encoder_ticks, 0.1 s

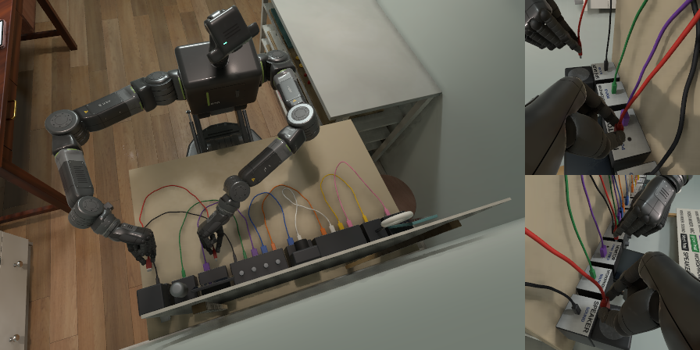R joints 121 70 -106 82 139 -43 -115, 653 -380 99, 78 1 -63, 1 100 3, 4, tips 16 33 125, 16 59 127, 7 45 62, -10 43 56, -22 42 51. L joints 117 -1 -109 70 64 -23 -9, 675 -184 62, 76 -7 -65, 4 100 -6, 0, tips 15 -36 125, 16 -58 126, 6 -45 62, -10 -43 56, -22 -42 51. Torso joints 131. Base. Camera 870 -135 997, -39 18 -90, 30 95 6
3430,2846,842,2986,3631,1560,741,4,16,33,125,16,59,127,7,45,62,-10,43,56,-22,42,51,3380,2038,803,2842,2777,1790,1950,0,15,-36,125,16,-58,126,6,-45,62,-10,-43,56,-22,-42,51,131,0,0,2048

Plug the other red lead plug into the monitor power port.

3431,2846,842,2986,3630,1560,741,0,17,44,121,17,48,123,7,45,62,-11,43,56,-22,42,50,3339,2028,828,2811,2781,1774,1895,0,16,-47,121,17,-47,123,6,-45,62,-11,-43,56,-22,-42,50,130,0,0,2048
